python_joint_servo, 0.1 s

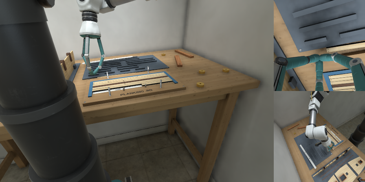R joints 45 36 -72 93 -110 83 7, 366 -57 854, -24 14 -96, -70 -71 7, 0, tips 0 -5 200, 4 4 200, -6 3 200. Torso joints 528. Base. Camera -242 -130 1070, 86 -17 -49, -23 -97 -6
arm.servo_j([0.780, 0.626, -1.264, 1.625, -1.927, 1.449, 0.131])
arm.gripper.move(0.000)
arm.move_thumb(0.000, -0.005, 0.200)
arm.move_index(0.004, 0.004, 0.200)
arm.move_middle(-0.006, 0.003, 0.200)
torso.move(0.528)
base.move(0.000, 0.000, 0.000)

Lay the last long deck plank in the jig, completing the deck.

arm.servo_j([0.774, 0.624, -1.267, 1.614, -1.932, 1.439, 0.123])
arm.move_thumb(0.000, 0.001, 0.198)
arm.move_index(-0.002, -0.001, 0.197)
arm.move_middle(-0.001, 0.001, 0.198)
